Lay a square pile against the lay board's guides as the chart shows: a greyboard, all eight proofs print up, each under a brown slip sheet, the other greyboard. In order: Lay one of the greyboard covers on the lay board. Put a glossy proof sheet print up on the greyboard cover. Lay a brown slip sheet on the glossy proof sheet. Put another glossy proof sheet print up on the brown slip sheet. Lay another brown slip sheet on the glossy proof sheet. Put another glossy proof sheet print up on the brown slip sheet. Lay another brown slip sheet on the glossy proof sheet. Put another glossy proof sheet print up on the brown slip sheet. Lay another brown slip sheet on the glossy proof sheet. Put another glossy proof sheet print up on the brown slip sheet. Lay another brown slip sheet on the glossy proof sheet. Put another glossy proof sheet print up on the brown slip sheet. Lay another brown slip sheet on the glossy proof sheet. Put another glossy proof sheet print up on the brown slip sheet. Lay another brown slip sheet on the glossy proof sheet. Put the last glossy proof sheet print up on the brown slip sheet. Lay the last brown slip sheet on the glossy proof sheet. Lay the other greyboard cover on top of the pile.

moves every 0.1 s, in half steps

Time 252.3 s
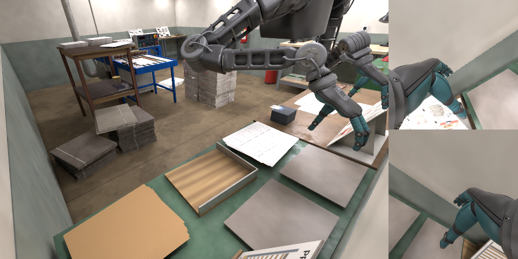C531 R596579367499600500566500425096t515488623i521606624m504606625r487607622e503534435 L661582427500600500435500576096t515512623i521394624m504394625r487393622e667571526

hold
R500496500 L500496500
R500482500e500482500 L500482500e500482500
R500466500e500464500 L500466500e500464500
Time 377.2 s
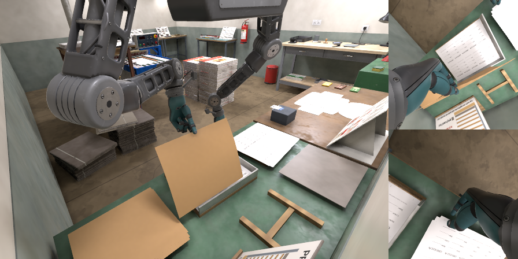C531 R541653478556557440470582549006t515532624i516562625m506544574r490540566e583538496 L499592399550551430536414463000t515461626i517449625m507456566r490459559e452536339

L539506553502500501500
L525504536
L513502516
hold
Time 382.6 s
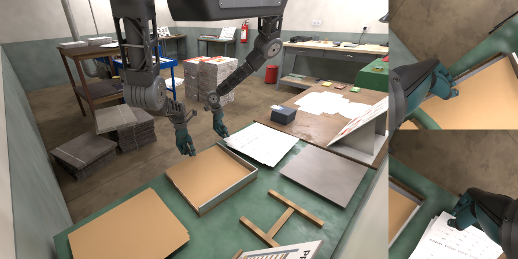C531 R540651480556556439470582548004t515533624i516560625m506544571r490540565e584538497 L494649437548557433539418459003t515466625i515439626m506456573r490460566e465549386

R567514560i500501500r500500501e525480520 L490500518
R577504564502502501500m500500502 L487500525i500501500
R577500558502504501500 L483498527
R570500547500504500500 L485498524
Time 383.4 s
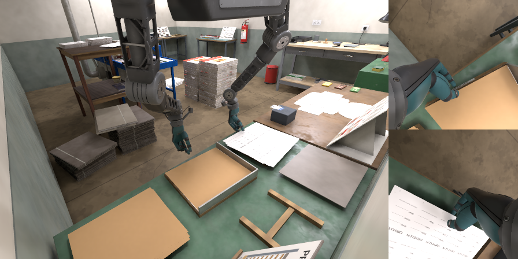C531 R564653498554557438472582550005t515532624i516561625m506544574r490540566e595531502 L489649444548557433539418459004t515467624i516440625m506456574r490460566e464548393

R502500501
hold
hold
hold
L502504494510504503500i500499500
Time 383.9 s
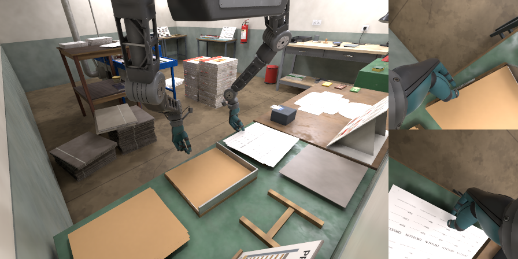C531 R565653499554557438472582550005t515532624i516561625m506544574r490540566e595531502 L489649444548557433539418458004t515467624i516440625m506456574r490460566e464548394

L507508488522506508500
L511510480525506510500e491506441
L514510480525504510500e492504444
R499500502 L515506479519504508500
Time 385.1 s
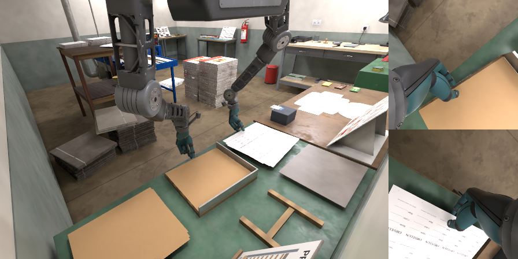C531 R564653498554557438472582550005t515532624i516561625m506544574r490540566e595531502 L493652439538575446543434439005t515467624i516439625m506456574r490460566e463549377

L480490530475496490500
L483488527469494487500
L489490520470494489500
L495494512481496492500
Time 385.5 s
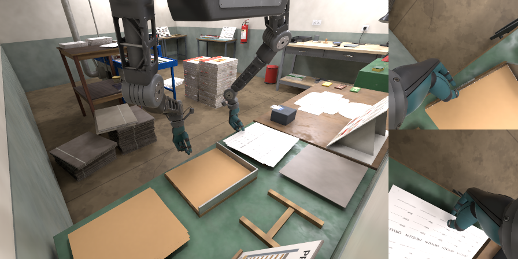C531 R565653499554557438472582550005t515532624i516561625m506544574r490540566e595531502 L489649444546559434539420456005t515467624i516439625m506456574r490460566e463548391

hold
hold
hold
hold
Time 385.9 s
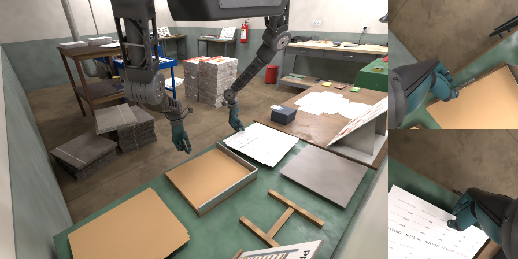C531 R564653499554557438472582550005t515532624i516561625m506544574r490540566e595531502 L489649444547556432538418458005t515467624i516439625m506456574r490460566e463548394

R497500500t500504500i500496500 L484500497500498500500t500502500i500499500
R493500499 L464500494
Rt500504500i500496500 L439498486500496500500
R497500500500502500500t500504500i501496500 L423500478
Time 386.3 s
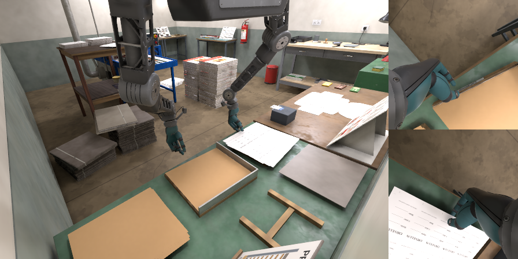C531 R564653498554557438472582550000t515536624i516557625m506544574r490540566e595531502 L480649442549556433539418459007t515469624i516438625m506456574r490460566e460548392

Rt500504500i501496500 L412500459500496500500
R500498500t500504500i501496500 L411502442500494500500
R501486498t500504500i500495500 L421506420
R501472498t500505500i500495499 L437510409500496500500e461490421
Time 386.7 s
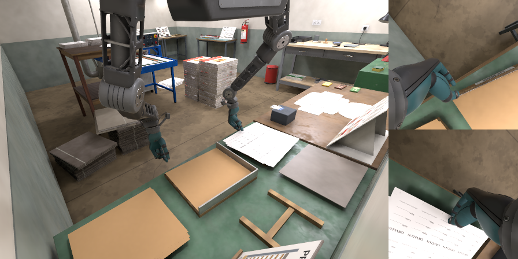C531 R563651498553557437472582550000t515539625i516554626m506544574r490540566e596530503 L462649428551556435541418461007t515469624i516438625m506456574r490460566e451547380

R504454498t500506500i501494499 L452514401500496500500e468486419
R505440494t500508499i501494498 L453514397500496500500e474482422
R512420489t500505499i500496499 L456516396
R515406481t500508497i501491497m500500499r500500498 L455516401500498500500
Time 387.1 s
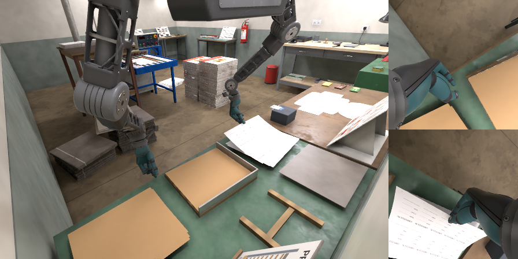C531 R565636497553557438472581551000t515541626i516555627m506544574r490540566e605522506 L453652405552556436542418461007t515469624i516438625m506456574r490460566e445543363

R523402475497500497500t501508497i502490497m500500497r500500497 L456512412
R530404467494500495500i502490497r500500497 L457508426
R532408461491500495500m500500497r500500497 L464506447
R537410455491500495500m500500497r500500497 L475504467
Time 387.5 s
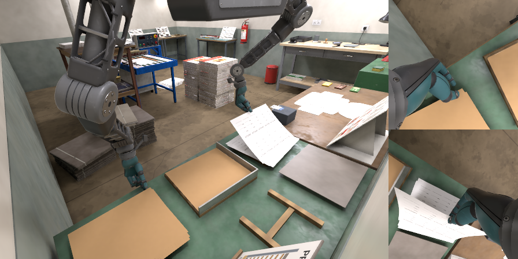C531 R571616489555554436474584548000t515539626i517553626m506544570r490540562e616507510 L444654391552556436542418462007t515469624i516438625m506456574r490460566e442540354

R541414451492500494500m500500497r500500497 L488502483
R540418445494500495500m500500497r500501498
R537420442494500495500
R534422440494500495500r500501499
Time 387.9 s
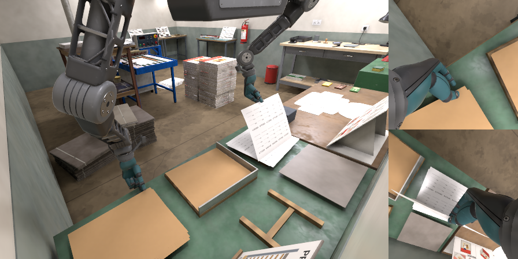C531 R580598478557550434476586545000t515539626i517553626m506544567r490541560e623492512 L444654390552556436542418462007t515469624i516438625m506456574r490460566e441539353

R514428436495502496500m500500499
R488436433
R462450430498504499500
R445464426
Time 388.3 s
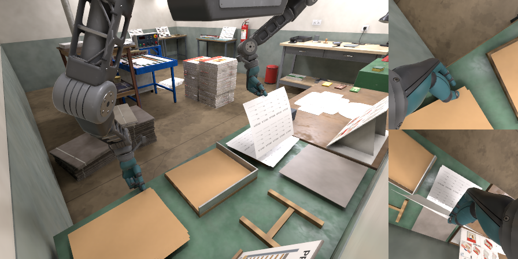C531 R576585463556548433478587545000t515539626i517553626m506544566r490542559e625486512 L444654390552556436542418462007t515469624i516438625m506456574r490460566e441539353

R430478424497502500500e477582487
R423490426499502502500e466600482
R419498431500502500500
R419500431
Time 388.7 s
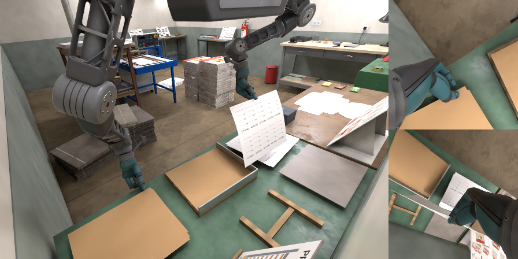C531 R559583447555548431479587544000t515539626i517553626m506544566r490542559e618507508 L444654390552556436542418462007t515469624i516438625m506456574r490460566e441539353

R415500433500502500500
R415500433502502501500
R417502434
R416502436502502501500
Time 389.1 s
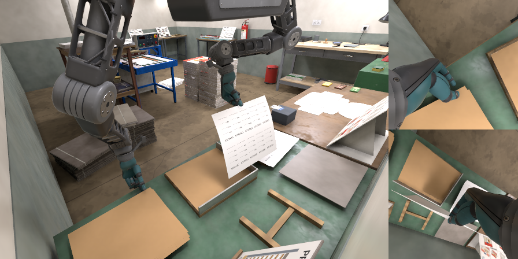C531 R541584432554549431479587545000t515539626i517553626m506544566r490542559e604529498 L444654390552556436542418462007t515469624i516438625m506456574r490460566e441539353

R413500439
R413500439503500503500
R411502442
R411504445e406538454
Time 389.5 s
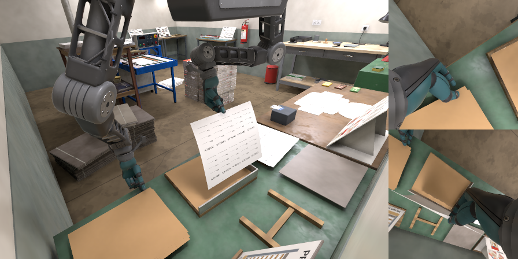C531 R522584419553551432478586547000t515539626i517553626m506544566r490542559e584543486 L444654390552556436542418462007t515469624i516438625m506456574r490460566e441539353

R416504451502502504500e412526459
R428502459
R447502470
R463502482
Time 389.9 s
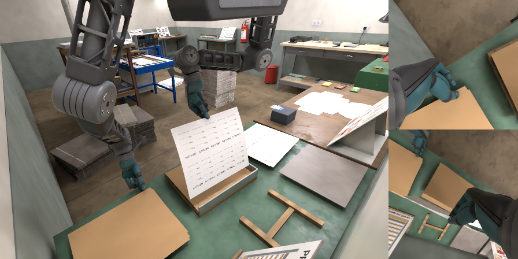C531 R508585411552552432477585548000t515539626i517553626m506544566r490542559e568547478 L443654390552556436542418462007t515469624i516438625m506456574r490460566e441539353

R481500492
hold
R500500500
hold
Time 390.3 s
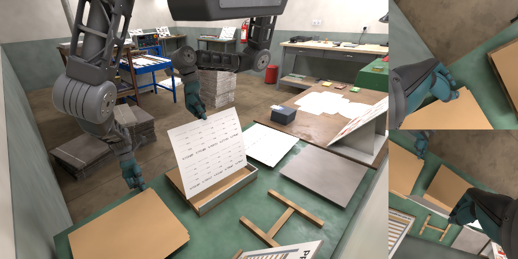C531 R506585410552552432477585548000t515539626i517553626m506544566r490542559e566548476 L444654390552556436542418462007t515469624i516438625m506456574r490460566e441539353

hold
hold
hold
hold
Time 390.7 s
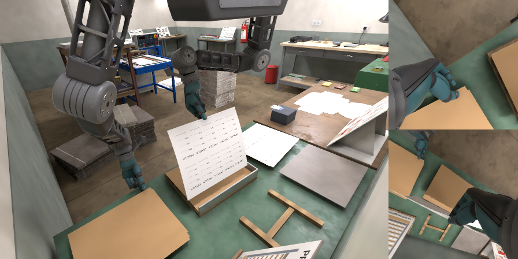C531 R506585410551552432477585548000t515539626i517553626m506544566r490542559e566548476 L443654390552556436542418462007t515469624i516438625m506456574r490460566e441539353

hold
hold
hold
hold
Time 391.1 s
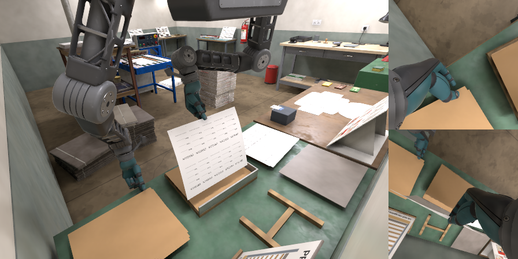C531 R506585410551552432477585548000t515539626i517553626m506544566r490542559e566548476 L443654390552556436542418462007t515469624i516438625m506456574r490460566e441539353

hold
hold
hold
hold
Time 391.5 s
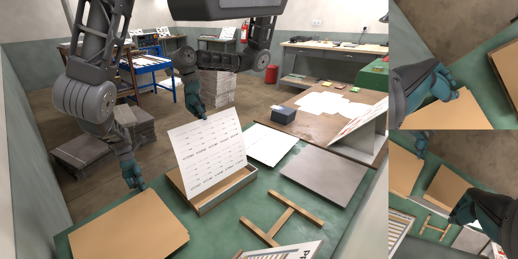C531 R506585410552552432477585548000t515539626i517553626m506544566r490542559e566548476 L443654390552556436542418462007t515469624i516438625m506456574r490460566e441539353

R503516500504500501500 L505500494t500496500i500504500
R506532502506500502500 L507500488
R515544504505500504500 L506500489500502500500i500504500
R521546509505500504500 Lt500497500i500504500
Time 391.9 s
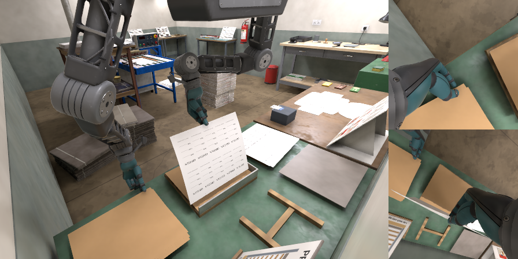C531 R508592411551555434475583550000t515539626i517553626m506544566r490542559e568547477 L444654388552557436541418461001t515465624i516442625m506456574r490460566e441539351

R527534514 L503500500500500500500t500497500i500504500
R529518519 L501500498t500497500i500504500
R525514520 Lt500497500i500505500
R511520522 Lt500497501i501505500
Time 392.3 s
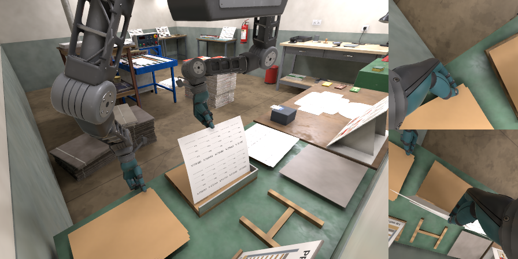C531 R514597415550556434475582551000t515539626i517553626m506544566r490542559e574546480 L445654388552556436542418461000t515463624i516446626m506456574r490460566e441539351

R483534533 L497496500t500496500i501506499
R458548548e472498518 L497492500t500494500i501506498
R446558556e461498519 L497482500t500493499
R446564559 L500474500t500494498
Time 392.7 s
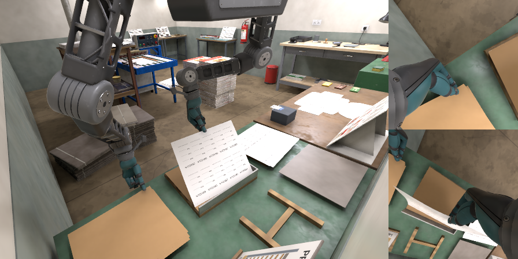C531 R505608425550556434475582551000t515539626i517553626m506544566r490542559e570546484 L444651388552557436542418461000t515462626i517449625m506456574r490460566e441538350

R453572554 L503464497t500489497i501508497m500500497r500500498
R459582547 L504458495r500500497
R468590539 L504458495m500500497r500500497
R473594532 L500462500i501507498m500500497r500500497
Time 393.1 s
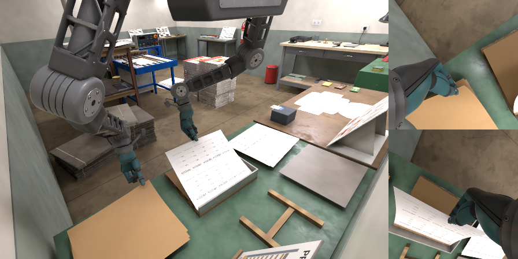C531 R497626435551555434475583550000t515539626i517553626m506544566r490542559e561546483 L445643388552557436542418461000t514462626i517451625m506456571r490460563e439534344

R480592525 L496476505t501488497m500500497r500500497
R486586517 L492488509m500500497
R495572509 L490494512m500500497r500499498
R499558504 L491498511
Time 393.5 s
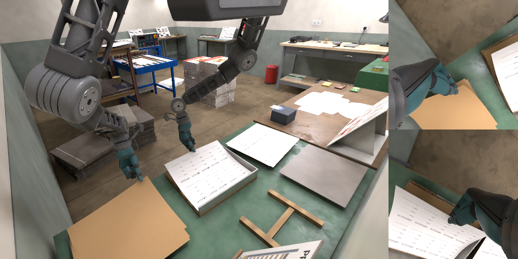C531 R494643438551555434475583550000t515539626i517553626m506544566r490542559e552546477 L443640390552557436542418461000t514461626i517449625m506456567r490459560e437533343

R504544501 L495500506
R506532499
R504518498
R501506498
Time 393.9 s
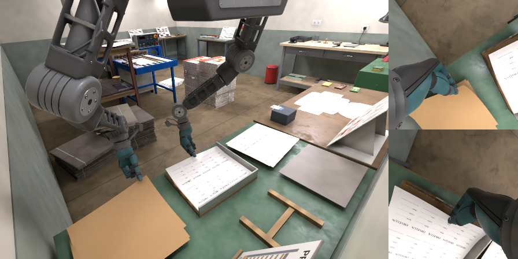C531 R495649438550556434475582551000t515539626i517553626m506544566r490542559e548546474 L443640390552556436542418461000t514461626i517449625m506456566r490459559e437533344

R501502498502500501500
hold
hold
hold
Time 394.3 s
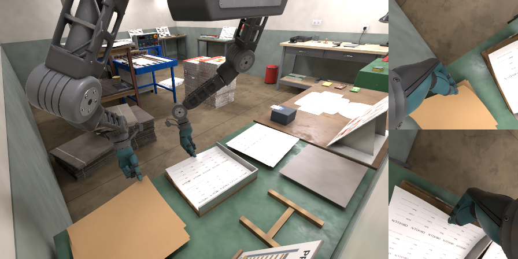C531 R495649438550557435474582551000t515539626i517553626m506544566r490542559e549546474 L443640390552556436542418461000t514461626i517449625m506456566r490459559e437533344

R501496498 L500514503
R500494500t500506497i500495498m500500502r500500501 L499530504t502494498i501504499m500500502r500500501
R500496503t500499498i499502499m500500505r500499505 L496550505t501501499i499496500m500500505r500501504
R497498503t500495499i499507499m500500506r500498507 L486564501t501506499i498488501m500500506r500501506
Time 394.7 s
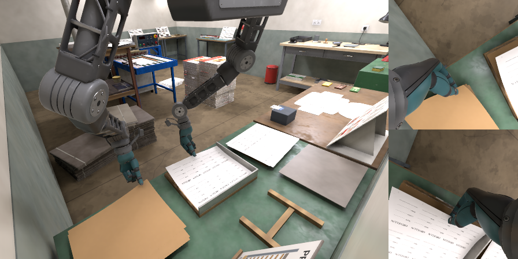C531 R495648438550557435474582551000t515539624i516554625m506544570r490541562e549546475 L442648391552556436541417462000t514462625i516447626m507456570r490459562e439536348

R495498506t500494500i499508500m500500506r500499505e492496509 L467552483t501507499i498489500m500500506r500501505
R490498512i499506500m500500502 L447530464t501506499
R485500519m500500502 L429512441i500498499
R481500523 L427504435502498501500t500501500
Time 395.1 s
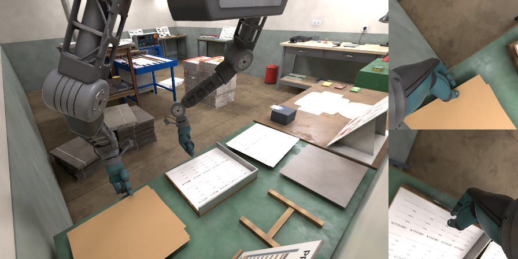C531 R493648441550557435474582551004t515533625i516560625m506544574r490540566e547546476 L430654381552556436541418462006t515468624i515438625m507456574r490460566e438537352

R482500524 L434500435502496501500
R482500522 L446500443500496500500
R489500517 L463500457
R492500509 L476500472500498500500
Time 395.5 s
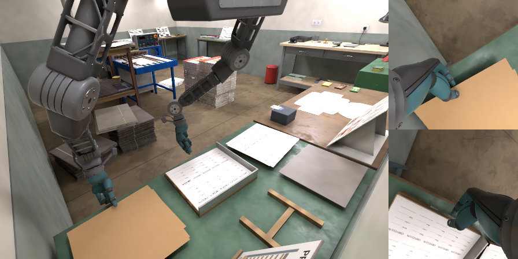C531 R489648445550557435474582551004t515533625i516561625m506544575r490540566e544544477 L420654370554556437542418463006t515468624i516439625m507456574r490460566e434534349

R499500504 L487500487
L495500496
L500500500
hold
R500500500
L500500500
R502500501t500498500i500502500 Lt500495500i500503501
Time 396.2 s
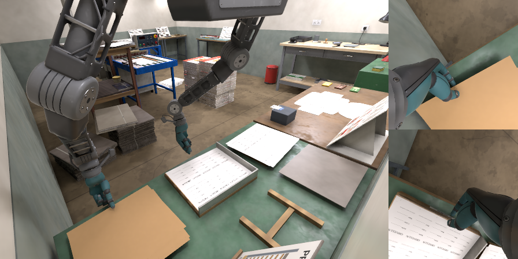C531 R489648446550557435474582551004t515533625i515561625m506544575r490540566e543544477 L419654369554556437543418463006t515468624i516439625m507456574r490460566e434533348

R510500510 L498500499
R521500522 L497500497t500495500i500505500
R539500540500498500500 Lt500495500i501507500
R555500553500494500500 Lt500495500i501506500
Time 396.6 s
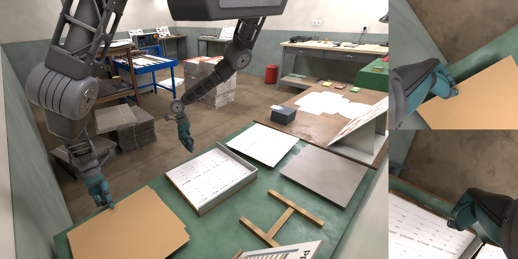C531 R494648450550557435474582551007t515531625i516562625m506544575r490540566e548545480 L418654369554556437543418463000t515462625i516443626m507456574r490460566e434533348

R569500564500492500500 Lt500495500i501507499
R578502569500492500500 L500498500t500493500i501508498
R582510570500492500500e560488544 L501486498t500493499i501506498
R586520566498490499500e552488538 L503470497t500491497i501508497m500500499r500500499
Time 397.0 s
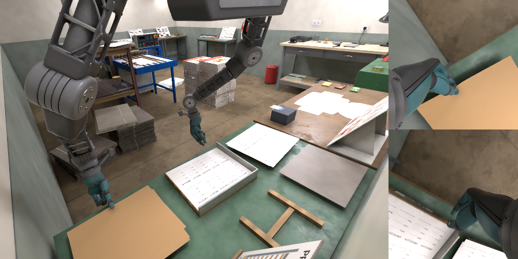C531 R510649465554557438471582550007t515531625i516562625m506544575r490540566e562543490 L419653369554556437543418463000t515462626i516447626m507456574r490460566e433533347

R587522558498492499500e554488529 L502450494t500490496i501509497m500500497r500500497e480464455
R593520548500496500500e561488524 L505432491t500489496i501508497
R592514527500498500500 L510414485t500487497i501508498m500500497r500500497
R586508506 L518402478m500500497r500500497
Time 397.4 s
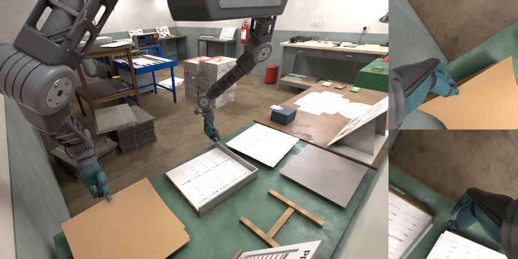C531 R530653476557556440469582548007t515531625i516562625m506544575r490540566e575541495 L420639367554557437543418462000t516462626i517449625m507456571r490460563e429522336

R565504494 L524396468497498497500m500500497
R543502492 L529398462494498495500m500500497r500499498
R521500494 L537406455492500494500m500500497
R507500498 L546414447494500492500
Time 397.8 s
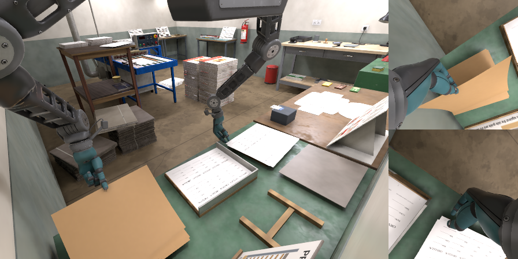C531 R540653474557557440469582548007t515531625i516562625m506544575r490540566e583539495 L426617360555554436542416465000t515460626i516446626m507456567r490459560e421502324

L554422441494500492500r500499499
L561430442492500494500
L568434458
L572436479497500497500
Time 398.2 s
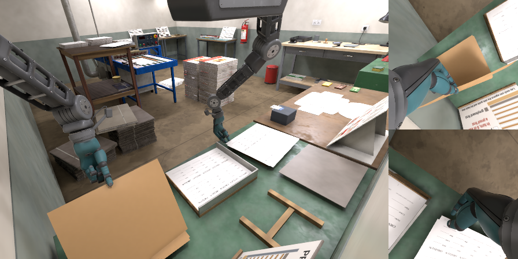C531 R540653474557556440469582548007t515531625i516562625m506544575r490540566e583539495 L440601349556549434538413468000t515460626i516446626m507456566r490458559e409478328

L578444510497504497500
L589456534497506497500
L592472555498506499500
L587486567500506500500
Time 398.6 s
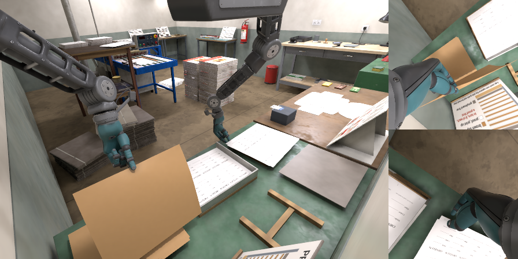C531 R540653474557556440469582548007t515531625i516562625m506544575r490540566e583539495 L458591355555548431536413468000t515460626i516446626m507456566r490458559e410479327

L586494571501506498500
L584498574
L583500576502504501500
L583502579502504501500
